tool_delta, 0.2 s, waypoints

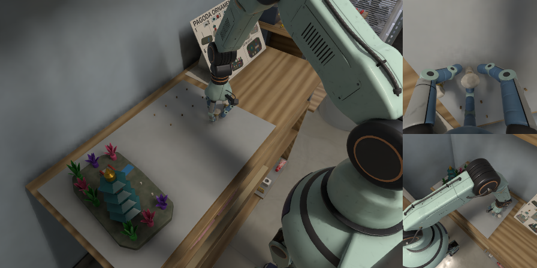R 54 722 733, -4 100 -8, -100 -4 -7, 34, tips 0 -25 146, 21 13 147, -22 13 146. Base. Camera 1516, 0 75 66, 100 0 0

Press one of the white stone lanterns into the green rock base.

R499500508500500500496t500502499i497498498m502498500 B500500500
